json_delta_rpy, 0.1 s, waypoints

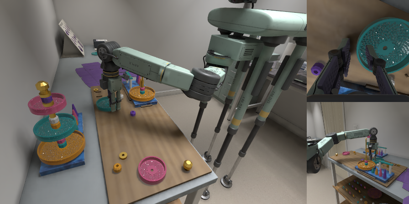R 759 -23 41, 0 0 -100, 35 -94 0, 28. Base. Camera 836 596 450, -35 -77 -53, -93 37 7

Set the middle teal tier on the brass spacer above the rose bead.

{"arm": {"position": {"x": 0.0, "y": -0.1, "z": -2.5}}, "base": {"forward": 0.4, "left": -0.5, "turn_left": 0.0}}
